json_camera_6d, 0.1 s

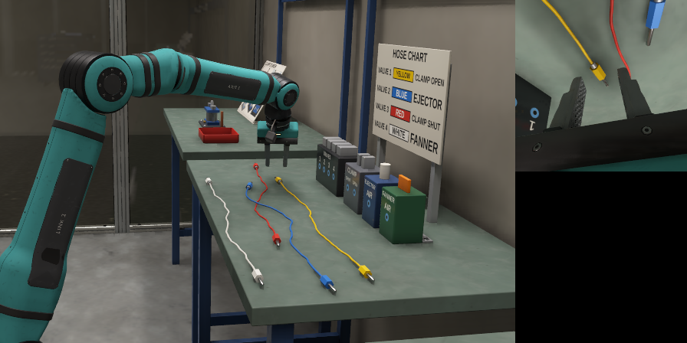R 53 -28 1833, -2 82 57, -100 -3 1, 38. Camera 463, 3 -97 -23
{"arm": {"position": [0.053, -0.028, 1.833], "rotation": [-0.021, 0.573, -0.819, -1.000, -0.027, 0.007], "gripper": 0.038}}

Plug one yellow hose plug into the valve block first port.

{"arm": {"position": [0.069, -0.018, 1.853], "rotation": [0.149, 0.614, -0.775, -0.984, 0.011, -0.180], "gripper": 0.038}}
